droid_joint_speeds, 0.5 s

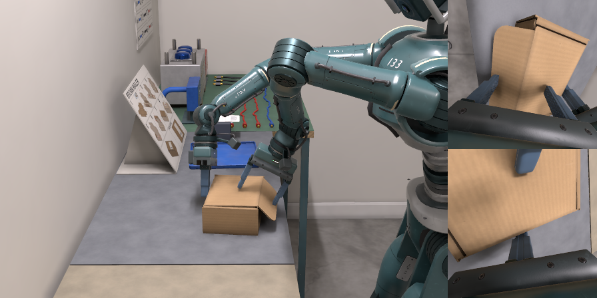R joints 88 14 -119 55 -51 54 29, 576 -50 58, -2 38 -93, 3 93 38, 0. L joints 106 -4 -131 103 -112 54 26, 431 -30 74, 43 -1 -90, 90 -2 43, 91. Torso joints 476. Base. Camera 327 1456 727, 12 -93 -34, -99 -12 -2

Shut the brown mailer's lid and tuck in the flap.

[0.01, 0.01, 0.00, 0.03, -0.01, -0.01, 0.01, 1.00, 0.02, 0.08, 0.10, -0.01, 0.36, -0.03, -0.31, 0.09, 0.000, 0.000, 0.000, 0.000]
